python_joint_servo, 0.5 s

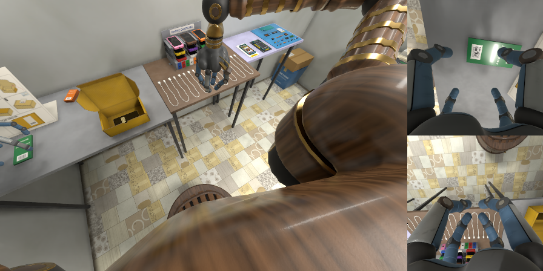R joints 67 108 -88 126 106 -81 13, 540 -288 1052, 0 0 -100, 71 71 0, 30, tips 0 -25 179, 25 0 179, 0 25 179, -25 0 179. L joints 63 84 -87 62 84 -90 -123, 732 664 906, -2 -2 -100, 53 85 -2, 139, tips 0 79 179, 80 0 179, 0 -80 179, -79 0 179. Torso joints 269. Base. Head -26 61. Camera 95 -28 1496, 43 -22 -87, -44 -90 0
right.servo_j([1.172, 1.888, -1.529, 2.198, 1.851, -1.415, 0.227])
right.gripper.move(0.030)
right.move_thumb(0.000, -0.025, 0.179)
right.move_index(0.025, 0.000, 0.179)
right.move_middle(0.000, 0.025, 0.179)
right.move_ring(-0.025, 0.000, 0.179)
left.servo_j([1.096, 1.463, -1.522, 1.076, 1.471, -1.575, -2.153])
left.gripper.move(0.139)
left.move_thumb(0.000, 0.079, 0.179)
left.move_index(0.080, 0.000, 0.179)
left.move_middle(0.000, -0.080, 0.179)
left.move_ring(-0.079, 0.000, 0.179)
torso.move(0.269)
base.move(0.000, 0.000, 0.000)
head.move(-0.460, 1.062)

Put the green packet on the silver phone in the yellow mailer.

right.servo_j([1.174, 1.889, -1.527, 2.200, 1.852, -1.415, 0.228])
left.servo_j([0.971, 1.465, -1.506, 0.779, 1.451, -1.538, -2.457])
left.gripper.move(0.140)
left.move_thumb(0.000, 0.080, 0.179)
left.move_ring(-0.080, 0.000, 0.179)
